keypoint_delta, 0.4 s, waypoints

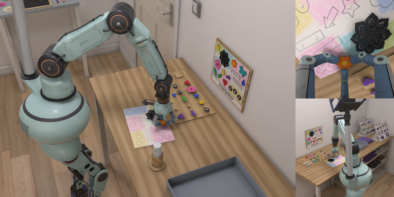R 66 1148 1157, 1 100 0, 71 -1 70, 30, tips 0 -24 132, 20 11 132, -20 11 132. Base. Camera 1968, -1 65 76, 100 1 0

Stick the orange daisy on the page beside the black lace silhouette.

R501509501511500510489500488t500502500i497498498m503499498 B500500500
